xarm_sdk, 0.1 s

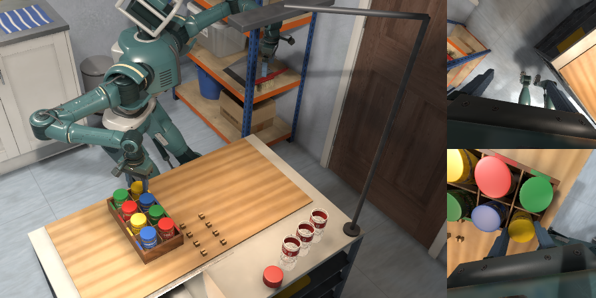R 193 -455 108, 1 -1 -100, -100 4 -1, 51. L 460 265 253, 0 0 -100, 0 -100 0, 110. Base. Camera 814 -1415 1292, -23 71 -67, 94 34 4
right.set_servo_cartesian([193.4, -455.2, 108.4, -179.5, -0.7, -92.4])
right.set_gripper_position(392)
left.set_servo_cartesian([459.9, 265.5, 252.8, 179.9, -0.1, 0.1])
left.set_gripper_position(850)
base.move(0.0, 0.0, 0.0)

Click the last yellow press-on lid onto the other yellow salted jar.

right.set_servo_cartesian([194.5, -455.8, 91.5, -179.5, -0.4, -92.3])
right.set_gripper_position(307)
left.set_servo_cartesian([461.0, 264.1, 252.4, 180.0, 0.0, 0.1])
base.move(0.1, 0.1, 0.0)
